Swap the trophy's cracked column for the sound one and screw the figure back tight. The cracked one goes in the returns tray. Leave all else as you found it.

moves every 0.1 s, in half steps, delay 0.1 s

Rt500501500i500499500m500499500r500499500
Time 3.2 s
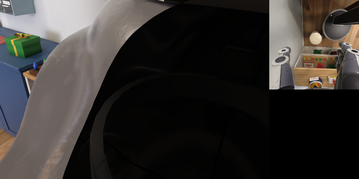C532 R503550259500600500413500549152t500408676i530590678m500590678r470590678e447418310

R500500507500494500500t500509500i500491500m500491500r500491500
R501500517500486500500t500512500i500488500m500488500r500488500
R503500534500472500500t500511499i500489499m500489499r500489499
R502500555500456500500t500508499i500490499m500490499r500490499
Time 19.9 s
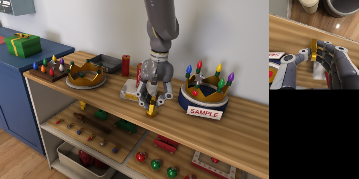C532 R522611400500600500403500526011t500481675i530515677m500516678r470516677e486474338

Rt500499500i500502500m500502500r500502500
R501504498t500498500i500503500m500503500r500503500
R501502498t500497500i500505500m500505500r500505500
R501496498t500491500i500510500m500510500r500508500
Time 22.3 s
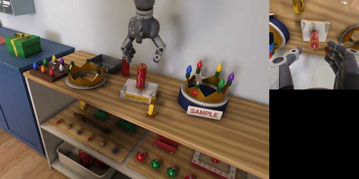C532 R511579434508596529403500526081t500447676i530552678m500552678r470551678e478456339

hold
R500516500t500504500i500496500m500496500r500496500
R502534501t500512500i500488500m500488500r500488500
R502554501i500488500m500488500
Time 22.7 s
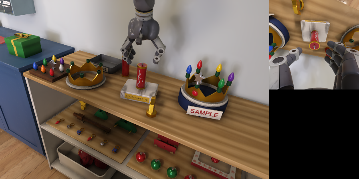C532 R511581434508596529403500526081t500447676i530551678m500551678r470550678e478457340

R502566501t500512500i500488500m500488500r500488500
R499556502t500512500i500488500m500488500r500488500
R499538502t500512500i500488500m500488500r500487500
R500518500t500512500i500488500m500488500r500487500
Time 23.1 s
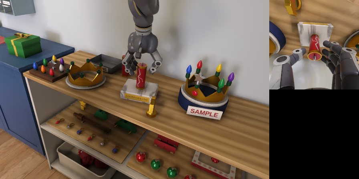C532 R511594435507596529403500526050t500462676i530535678m500535678r470534678e480464343

R501506498t500503499i500499500m500499500r500498499
Rt500509497i500497499m500496498r500496498
R500498500t500518493i500493497m500490496r500493497
R500488500t500525490i500488496m500485495r500488496
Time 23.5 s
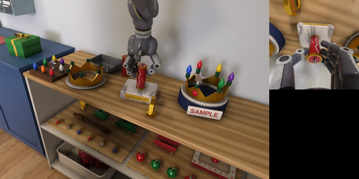C532 R512596435507596529403500526039t500469675i530529678m500532678r470527677e481466344

R498472499t500522492m500484496r500491497
R497446498t500522492i500492498m500480495r500492498
R496424500m500477494
R496408500m500476494
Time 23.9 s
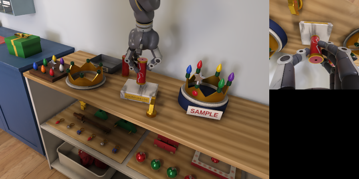C532 R512588434508595529403500526036t500474674i530519675m500534678r470515674e480462342

R496400500t500521492i500495499r500498500
R497402501m500475494
R499412502i500493498m500474493e484462476
R495436509t500520493m500472492r500499500
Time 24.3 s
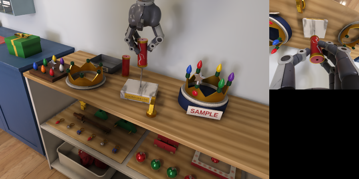C532 R511566435508595529403500526036t500476674i530520676m500535679r470513674e475450337

R487462522
R472492546
R459514564t500518493
R453524574
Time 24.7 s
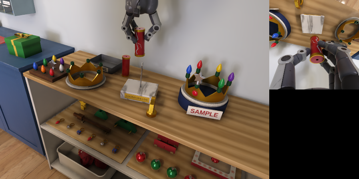C532 R507560442507596529403500526036t500476674i530520676m500535679r470512674e472447338

R448524579t500517494i500493498m500473492r500501500
R446524579t500516495m500473493r500501501
R446524582i500494498m500474493
R446524582t500516495
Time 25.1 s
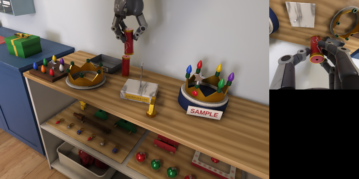C532 R495566459507596528403500526036t500475675i530519676m500534679r470513674e469452353

R446524582t500515494i500495498m500475493r500501500
R447524580t500514495i500496499m500476493r500501500
R447524580
R447524580t500513496i500497499m500477494r500502501
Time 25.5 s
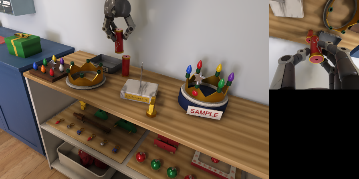C532 R483572477507596528403500526036t500475675i530519676m500534679r470514675e463461369

R447526580e466554561
R447528580
R450534575t500512496
R463546557
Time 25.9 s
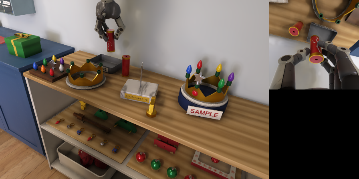C532 R471578495507596528403500526036t500474675i530519676m500534679r470515675e454473383

R476554537
R490548517t500512496i500498499m500478494
R500532504
R503516499r500501500
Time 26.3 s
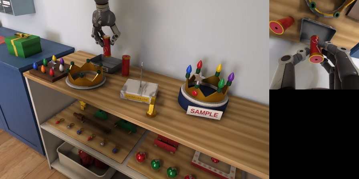C532 R467589502507596528403500526036t500474675i530519676m500534679r470515675e448486392

R501506498
R500502500
hold
hold
hold
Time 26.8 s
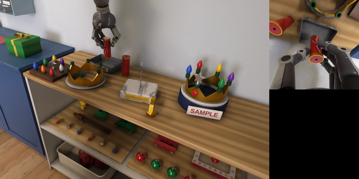C532 R467590502508596528403500526036t500474675i530519676m500534679r470516676e448487392

R500512500
R500528500
R498552499i500497499r500499500
R500564500
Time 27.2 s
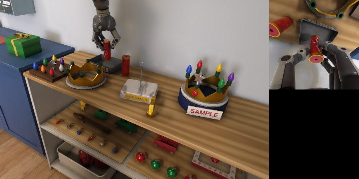C532 R467595502508596529403500526036t500474675i530519676m500534679r470516676e447489392

R500556500
R501536498
R501516498
hold
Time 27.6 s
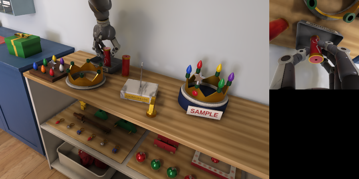C532 R467605502507596529403500526036t500474675i530519676m500533679r470515675e446498394

hold
Rt500510497m500483496
R499508497t500503499i500499500m500494499
Rt500499500i500501500m500501500r500501500
Rt500498500i500503500m500502500r500502500
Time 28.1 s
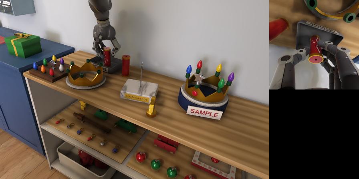C532 R467605502507595529403500526037t500473675i530518675m500533679r470515675e446498394

R498504499t500497500i500504500m500504500r500504500
R499496502t500496500i500505500m500504500r500505500
R500484500t500487500i500515502m500511499r500519502
R500474500t500480500i500524502m500517499r500526502
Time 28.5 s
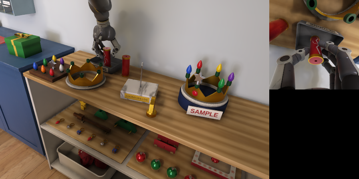C532 R467605502507596529403500526044t500470676i530522675m500537679r470519675e446498394

R501454498t500479500i500526502m500517499r500527502
R501436498m500509500r500520501
R505430496m500501500
R511440490i500504500e515460483
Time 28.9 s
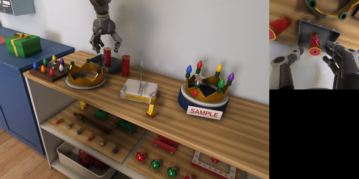C532 R467596502508595529403500526080t500450676i530547678m500554678r470546678e447490393

R528462477e528470477
R547482460496500502500
R561492448493500503500
R567496442493500503500
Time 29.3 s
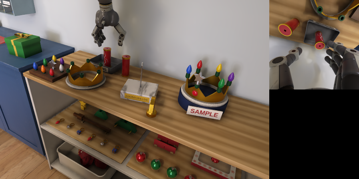C532 R471587498508596528403500526082t500447676i530551678m500552678r470551678e453482388

R568496441492500502500
R567496442492500502500
R553506455492500502500
R537516469
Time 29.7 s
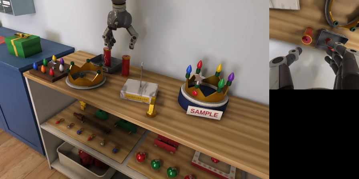C532 R488585484506597523403500525082t500447676i530551678m500552678r470551678e461480380

R519524484496500500500
R509524493
R503516499497500501500
R500506500
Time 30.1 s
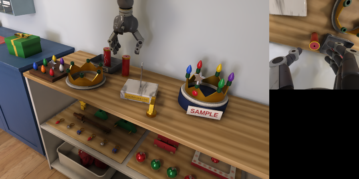C532 R493590480505598520403500525082t500447676i530551678m500552678r470551678e463483379

hold
hold
R500500500
hold
R500502500t500505500i500496500m500496500r500496500
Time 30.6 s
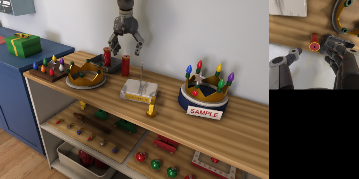C532 R493591480505598519403500525082t500447676i530551678m500552678r470551678e462484380

R500514500t500512500i500488500m500488500r500488500
R501530503t500512500
R501550503t500512500i500488500m500488500r500488500
R499560502t500512500i500488500m500488500r500488500
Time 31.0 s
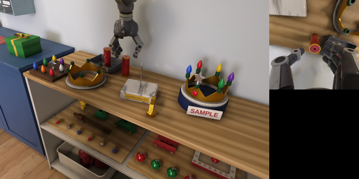C532 R494596480505598519403500525063t500456676i530541678m500542678r470541678e462487381

R500552500t500512500i500488500m500487500r500488500
R502536501t500512500i500488500m500487500r500488500
R501518498t500504500i500499500m500498500r500498500
Rt500507498i500497499m500496499r500497499
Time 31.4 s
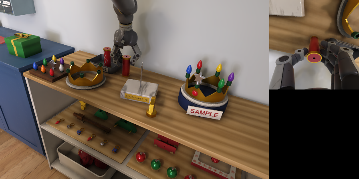C532 R493606480505598519403500525039t500468676i530528678m500530679r470528678e461495383

Rt500516495i500494498m500491497r500493498
R500500500t500525490i500488496m500484495r500487496
R500488500t500523491
R500472500t500521492i500491498m500478494r500491497
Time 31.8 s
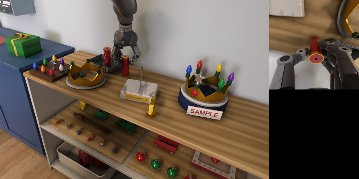C532 R493606480505598519403500525036t500475674i530521675m500534679r470520676e461495383

R503446495i500492499m500473493r500495499e512464484
R505424487t500518494m500472492
R512412472i500492498m500471492r500498500
R518412455
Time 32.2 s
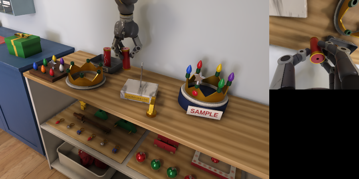C532 R494593478505598519403500525035t500476674i530519676m500534679r470513674e463486379

R523424439
R530434427501500503500
R531442421i500495498m500474492
R532444419t500518494r500501500
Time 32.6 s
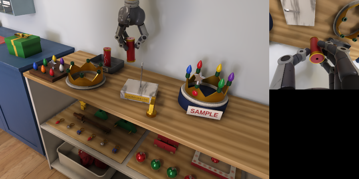C532 R500576464505598520403500526035t500475674i530518676m500534679r470513674e469468367

R530446418t500517495r500501501
R530446418t500516495i500496499m500475493
R531448421498500503500r500501501
R530454427r500501500
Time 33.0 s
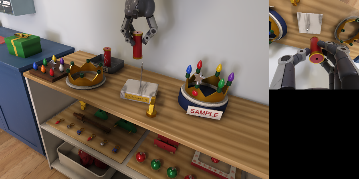C532 R507564446505598520403500525036t500475675i530519676m500534679r470514675e472455351

R524472444t500515495i500497499m500476493
R515494463t500514495m500477493r500502500
R507514481t500513496
R504522493e513514494
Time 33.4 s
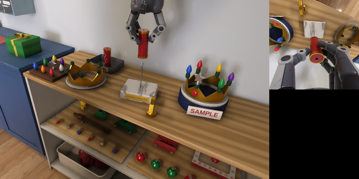C532 R512560435504598520403499525036t500474675i530519676m500534679r470515675e472449341

R501518498e511514497
R500508500t500514495e503506502
Re499502502
R499500502
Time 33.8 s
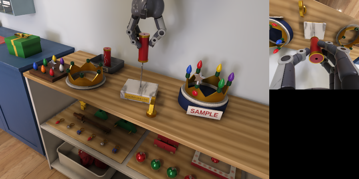C532 R512563435504598519403498525036t500474675i530519676m500533679r470516675e474451340

hold
hold
R498500499
hold
hold
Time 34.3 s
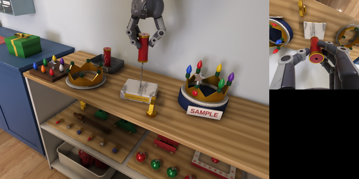C532 R512563435504598519403498525036t500474675i530519676m500533679r470516675e474451340

hold
R500502500
R499506502
R499510502
R499510502
R500508500
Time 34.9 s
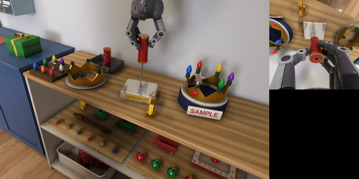C532 R512565435504598519403499526036t500474675i530519676m500533679r470516675e474452341

R500506500
R500508500
R500508500
R500506500
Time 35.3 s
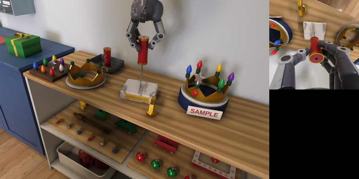C532 R512567435504598519403498526036t500474675i530519676m500533679r470516675e475453341

hold
hold
R507504500501500510500
R514510499501500517500
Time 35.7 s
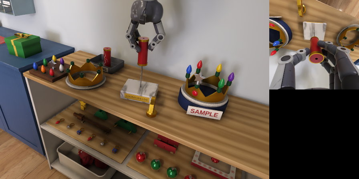C532 R512567435504598519403498526036t500474675i530519676m500533679r470516675e475453341

R513520498499498513500
R504528500500500504500
R495544501499500495500
R492562502499500490500
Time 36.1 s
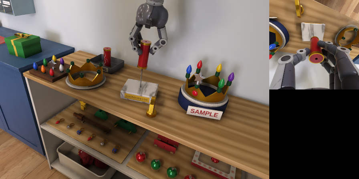C532 R514572435495598519404490525036t500474675i530518676m500533679r470516675e479460342

R493570503
R497570501499500497500
R500564500
R500556500
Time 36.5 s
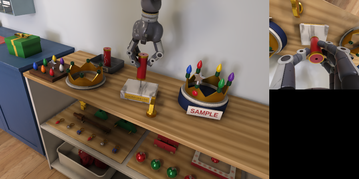C532 R513586435499598518403494525036t500474675i530518676m500533679r470516675e480466346

R500540500
R500526500
R500512500
hold
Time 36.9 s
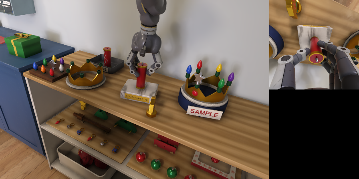C532 R513596435499598518403494525036t500474675i530518676m500533679r470516675e481471348

Rt500514496m500476493r500499500
hold
Rt500510497m500482495
R497504501499500495500t500504499i500499500m500494499r500501500
R497506501496502491500t500499500i500501500m500501500
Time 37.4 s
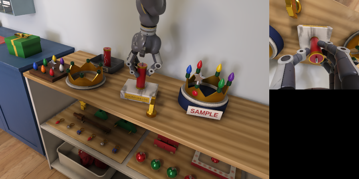C532 R513596435500598518403495525036t500474675i530518676m500533679r470515675e481471348

R497506501497502493500t500498500i500502500m500502500r500503500
Rt500497500i500504500m500503500r500504500
R500502500t500496500i500505501m500504500r500505501
R500494500t500488500i500518501m500509499r500517502
